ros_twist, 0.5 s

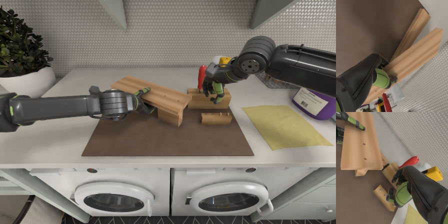R 534 -157 125, 1 -1 -100, 94 34 0, 8, tips 17 31 106, 18 63 108, 6 44 74, -10 40 67, -22 39 60. L 594 82 114, 90 -43 3, -8 -10 99, 12, tips 15 -33 124, 18 -60 125, 5 -59 124, -12 -57 121, -27 -55 109. Base. Head 0 41. Camera 109 0 438, 75 0 -66, 0 -100 0

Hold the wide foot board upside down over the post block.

right_twist: {linear: {x: 0.000, y: 0.000, z: 0.000}, angular: {x: 0.00, y: 0.00, z: 0.00}}
right_gripper: {position: 0.008}
right_thumb: {thumb_x: 0.000, thumb_y: 0.000, thumb_z: 0.000}
right_index: {index_x: 0.000, index_y: 0.000, index_z: 0.000}
right_middle: {middle_x: 0.000, middle_y: 0.000, middle_z: 0.000}
right_ring: {ring_x: 0.000, ring_y: 0.000, ring_z: 0.000}
right_little: {little_x: 0.000, little_y: 0.000, little_z: 0.000}
left_twist: {linear: {x: 0.001, y: 0.004, z: 0.000}, angular: {x: 0.00, y: 0.00, z: 0.00}}
left_gripper: {position: 0.000}
left_thumb: {thumb_x: 0.000, thumb_y: 0.000, thumb_z: 0.000}
left_index: {index_x: 0.000, index_y: 0.000, index_z: 0.000}
left_middle: {middle_x: 0.000, middle_y: 0.000, middle_z: 0.000}
left_ring: {ring_x: -0.001, ring_y: -0.001, ring_z: 0.002}
left_little: {little_x: 0.000, little_y: -0.002, little_z: 0.000}
cmd_vel: {linear: {x: 0.000, y: 0.000}, angular: {z: 0.000}}
head: {pan: 0.00, tilt: 0.00}
